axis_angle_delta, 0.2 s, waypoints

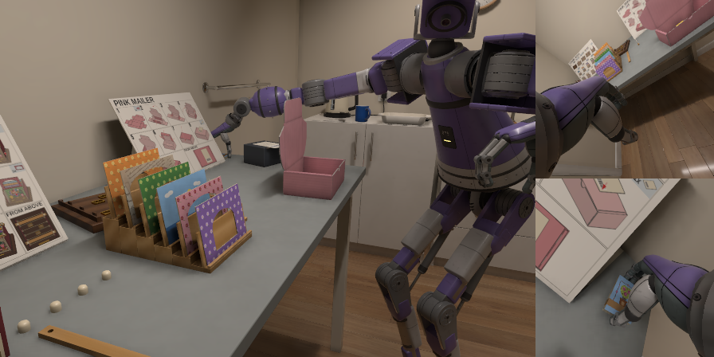R 556 -672 814, -3 -4 -100, 81 -58 0, 75, tips 15 2 125, 21 92 125, 4 93 125, -13 93 122. L 303 388 952, 14 0 -99, -81 58 -12, 58, tips 15 -11 125, 21 -83 125, 4 -83 125, -12 -84 122. Base. Camera 962 848 1146, -37 -89 -27, -93 38 0

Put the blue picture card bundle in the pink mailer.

right position: -0.1 0.0 1.5; rotation: 0.42 0.91 0.02 0.2; gripper: 6.1; thumb: -0.1 1.5 0.0; index: 0.0 -1.0 0.1; middle: 0.0 -0.5 0.0; ring: 0.0 -0.3 0.0
left position: 0.0 0.0 0.0; gripper: 5.7; thumb: 0.0 0.0 0.0; index: 0.0 0.1 0.0; middle: 0.0 0.0 0.0; ring: 0.0 -0.1 0.0
base: 0.0 0.0 0.0
